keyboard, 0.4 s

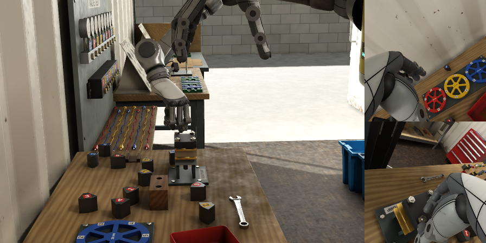R -23 369 1325, 0 100 0, 57 0 -82, 10, tips 17 33 122, 18 70 124, 6 47 80, -11 44 71. L 60 83 731, 0 100 0, 100 0 2, 104, tips 9 10 133, 25 -112 135, 6 -113 135, -11 -113 131. Base. Camera 1349, 0 25 97, 100 2 0

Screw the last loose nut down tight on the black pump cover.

R> d1 s1 q49 x1 L> s1
